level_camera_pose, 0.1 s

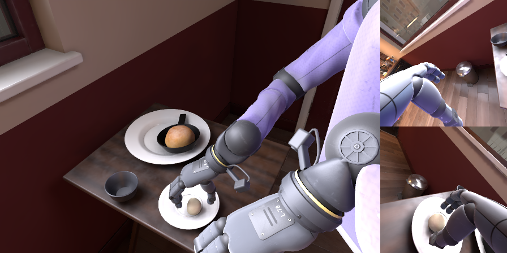R 1 535 402, 0 100 1, -100 0 2, 57, tips 16 4 106, 26 77 107, 7 77 107. L 61 354 178, 0 100 0, 97 0 24, 83, tips 17 11 104, 26 -92 107, 7 -92 107. Camera 1364, -1 62 79, 100 2 0
R500634351500600501400500502057t500500500i500500500m500500500 L515589294500600500597500524083t500500500i500500500m500500500

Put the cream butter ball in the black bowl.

R500637351500600501400500502057
